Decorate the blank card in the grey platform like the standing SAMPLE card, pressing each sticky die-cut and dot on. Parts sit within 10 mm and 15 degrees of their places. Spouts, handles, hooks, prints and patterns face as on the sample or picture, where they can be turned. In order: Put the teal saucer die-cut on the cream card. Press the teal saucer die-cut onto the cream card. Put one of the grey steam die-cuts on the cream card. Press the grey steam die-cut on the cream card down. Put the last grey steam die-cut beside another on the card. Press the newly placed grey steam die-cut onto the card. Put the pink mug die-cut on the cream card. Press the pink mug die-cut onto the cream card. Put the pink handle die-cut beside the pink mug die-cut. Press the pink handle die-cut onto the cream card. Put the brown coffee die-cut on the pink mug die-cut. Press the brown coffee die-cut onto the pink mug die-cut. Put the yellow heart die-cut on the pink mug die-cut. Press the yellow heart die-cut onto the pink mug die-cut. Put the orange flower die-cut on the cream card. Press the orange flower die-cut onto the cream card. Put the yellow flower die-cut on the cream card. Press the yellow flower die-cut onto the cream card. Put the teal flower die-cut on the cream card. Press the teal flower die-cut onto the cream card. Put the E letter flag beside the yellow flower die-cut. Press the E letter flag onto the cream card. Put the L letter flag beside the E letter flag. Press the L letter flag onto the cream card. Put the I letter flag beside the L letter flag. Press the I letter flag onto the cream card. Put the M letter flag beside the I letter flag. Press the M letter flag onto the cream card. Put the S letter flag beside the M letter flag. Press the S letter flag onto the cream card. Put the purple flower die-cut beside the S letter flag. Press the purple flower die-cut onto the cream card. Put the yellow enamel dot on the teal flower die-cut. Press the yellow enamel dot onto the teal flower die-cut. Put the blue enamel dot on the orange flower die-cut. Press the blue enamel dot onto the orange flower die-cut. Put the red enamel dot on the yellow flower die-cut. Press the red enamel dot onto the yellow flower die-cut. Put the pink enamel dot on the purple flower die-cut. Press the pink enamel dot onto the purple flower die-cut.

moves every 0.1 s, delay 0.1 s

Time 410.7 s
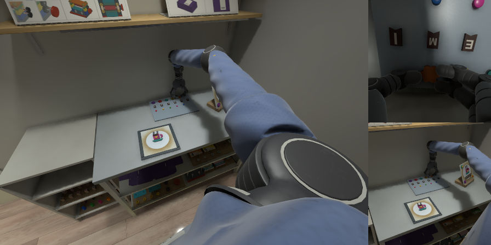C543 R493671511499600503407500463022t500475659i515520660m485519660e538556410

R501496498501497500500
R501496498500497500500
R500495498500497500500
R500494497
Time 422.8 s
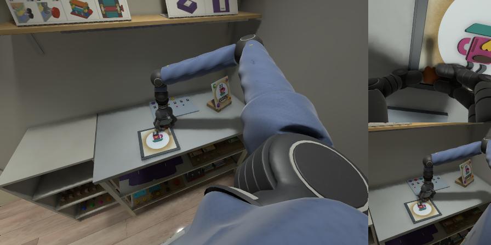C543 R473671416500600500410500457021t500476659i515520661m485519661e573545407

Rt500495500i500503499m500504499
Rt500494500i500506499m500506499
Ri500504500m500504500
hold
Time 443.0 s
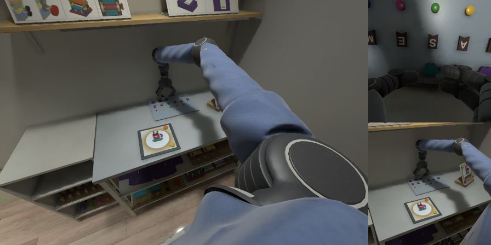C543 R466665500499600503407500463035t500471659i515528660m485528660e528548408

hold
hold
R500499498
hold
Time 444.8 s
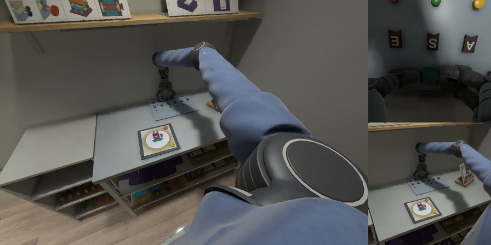C543 R466671500499600503407500463030t500473659i515526660m485526660e527552409

Rt500498500i500495500m500495500
Rt500500498i500500499m500499499
Rt500502498i500498499
Rt500504499i500498499m500498499
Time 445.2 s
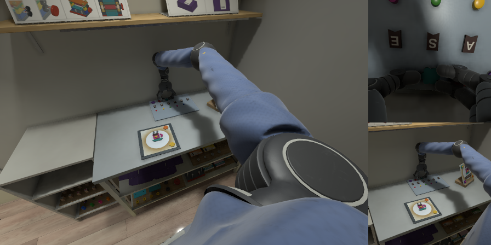C543 R466671500499600503407500463025t500473658i515521659m485521660e527553409

Ri500498500
hold
hold
Ri500497499m500497499
R500498498t500503499
hold
R500497498
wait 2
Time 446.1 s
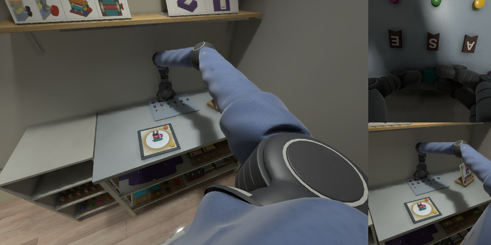C543 R466670500499600504407500463023t500475658i515520660m485520660e527552409

R501498498
hold
hold
hold
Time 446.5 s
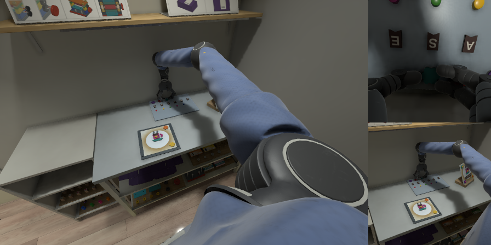C543 R466670500499600504407500463023t500475658i515520660m485520660e527552409

R500497498t500504499i500496499m500496499
Ri500495499
Rt500505498i500495498m500495498
R501497498501499500500t500507498i500494498m500494498
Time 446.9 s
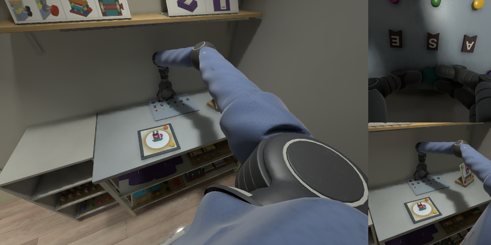C543 R466670500499600504407500463022t500475659i515520660m485520660e527552409

Rt500507497e493500499
R501496498500498500500t500508496i500493497
R499496498500497500500m500493497
R500497498500497500500
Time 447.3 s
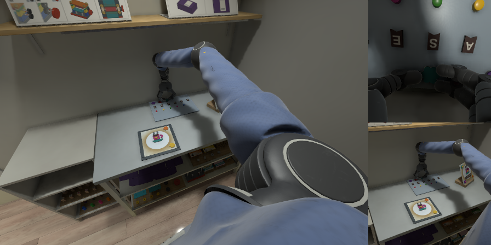C543 R466671500499600504408500461021t500476659i515520661m485519661e527552409

R501496498500497500500t500507497i500493497m500493497
R501496498t500506498m500495498
R500496498500499500500i500496499
R500496498t500504499m500497500
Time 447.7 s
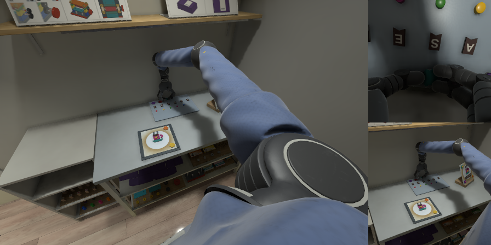C543 R466670500498600504409500458013t500480658i515515658m485515659e527551409

Rt500502499i500498500m500498500
Rt500501499i500499500m500499500
Rt500501499i500499500
Rm500500499
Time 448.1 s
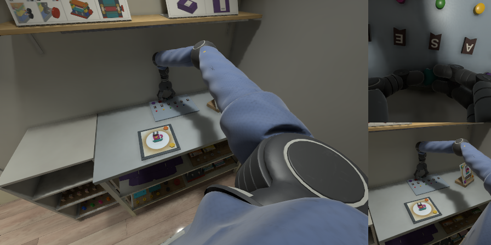C543 R466670500498600504410500457015t500478659i515515659m485515660e527551409

Rt500501500i500500501
hold
R500497498m500499500
Ri500499499
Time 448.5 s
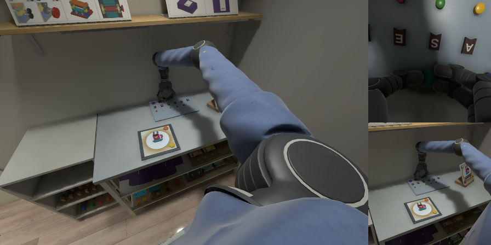C543 R466670500498600504410500457017t500478660i515516661m485517660e527551409

Rm500499500
Rt500501499
hold
R500493496
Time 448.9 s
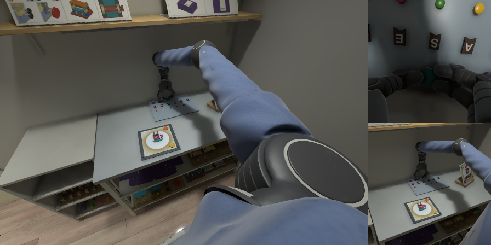C543 R466670500498600504410500457017t500477660i515517660m485517660e527551408

R500484493
R497479486t500502499
R493479474
R491484463
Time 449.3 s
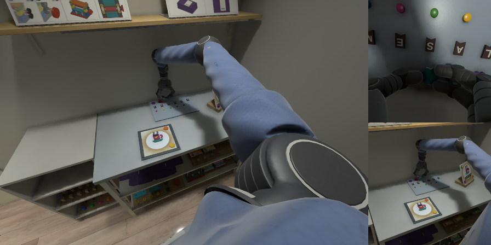C543 R465664496498600504410500457017t500477660i515517660m485517660e531547409

R488490455499500500500t500503498
R486495450e516494500
R485497448499501499500
R485499447498501499500
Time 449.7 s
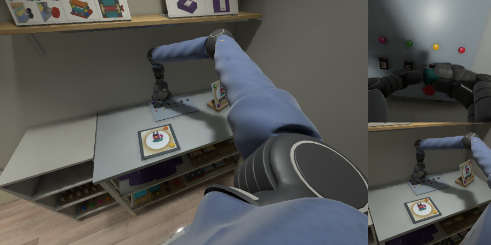C543 R459660477499600504409501458017t500477659i515517660m485517660e543541409

R485499447
R486499447
R486498447e504500500
R485498447498500500500e500499500
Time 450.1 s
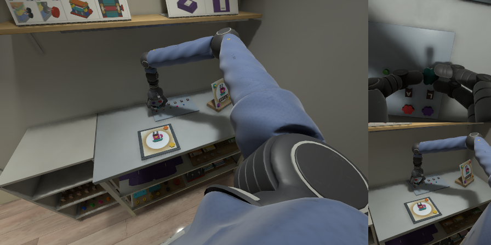C543 R453660454499600503409501458017t500477659i515517660m485517660e548540409

R485499447
R485500447
R486499448498501499500
R485498449e488498500
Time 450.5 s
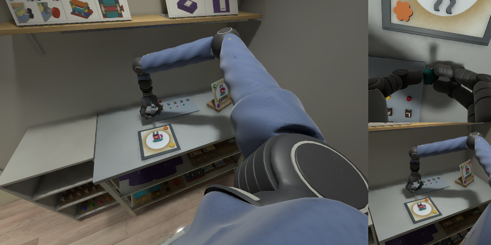C543 R447660432499600502409500459017t500477659i515517660m485517660e549540409

R485499449e485488499
R487501452e485490499
R489504457e484498499
R491508468499501500500
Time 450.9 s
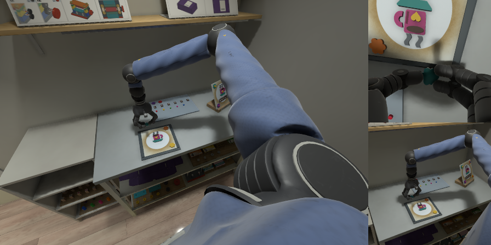C543 R441661411500600502409501459017t500477659i515517660m485517660e543536409

R494511479
R497510488
R499505494499500500500
hold
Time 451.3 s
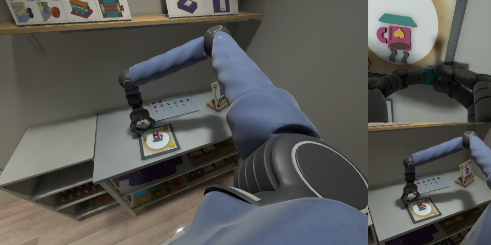C543 R439665403500600501408500460017t500477659i515517660m485517660e539538409

hold
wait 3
R499499500
hold
hold
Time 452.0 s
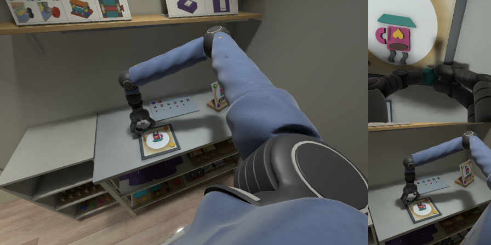C543 R439666403500600500408500460017t500477659i515517660m485517660e539539409

hold
R499503498500502500500
R497507499500504500500
R498509499500503500500
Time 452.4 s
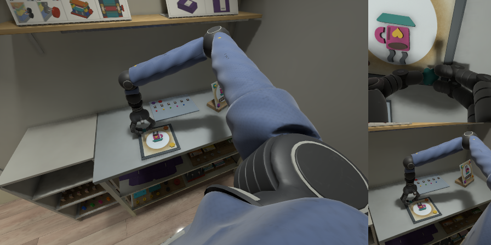C543 R438666403500600500408500461017t500477659i515517660m485517660e538539409

R499507499
R500505498
R500503498t500502499m500499500
Rt500501500i500499500
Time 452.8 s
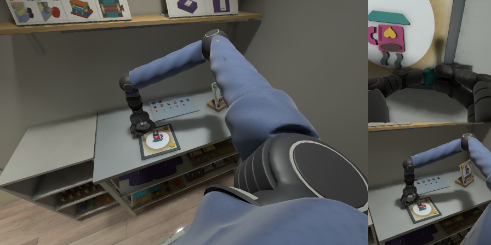C543 R438670403500600500407500464017t500477659i515517660m485517660e537542409

Rt500499500i500501500m500501500
Rt500498500i500502500m500502500
Rt500496500i500504500m500504500
Rt500496500i500504500m500505500
